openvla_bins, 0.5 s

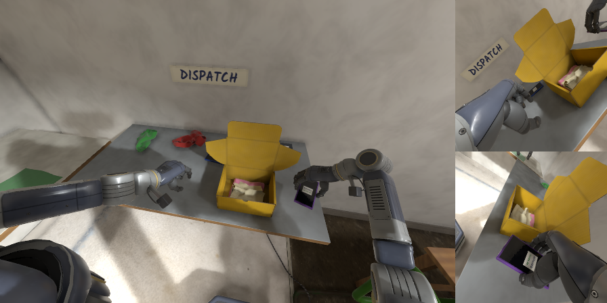R 317 155 645, 0 74 67, -86 -34 38, 62, tips 15 10 125, 21 88 125, 4 88 125, -13 88 122, -28 83 109. L -156 111 597, 16 53 83, -48 78 -40, 22, tips 15 -21 124, 15 -72 125, 6 -44 74, -10 -40 66, -21 -39 60. Base. Head 10 42. Camera 685, 0 -74 -67

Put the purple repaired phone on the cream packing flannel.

103 118 122 128 163 159 126 128 128 128 128 128 128 128 128 128 128 128 128 128 128 128 128 128 128 128 128 128 57 128 128 128 128 128 128 128 128 128 128 128 128 128 128 128 128 128 128 128 128
